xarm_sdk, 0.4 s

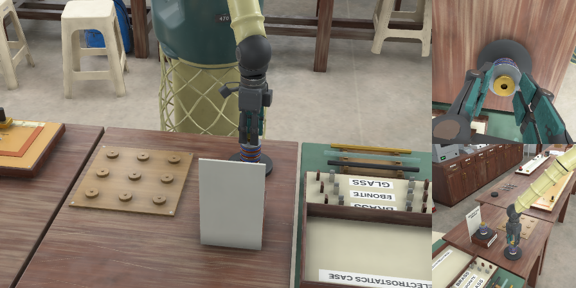R 755 -41 112, 1 0 -100, -89 46 -1, 40. Base. Camera 1991 -374 935, -82 16 -56, 19 98 0
arm.set_servo_cartesian([755.2, -41.5, 111.9, -179.6, 0.0, -117.5])
arm.set_gripper_position(305)
base.move(0.0, 0.0, 0.0)

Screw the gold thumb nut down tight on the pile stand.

arm.set_servo_cartesian([753.2, -39.5, 111.4, -179.5, 0.0, -76.9])
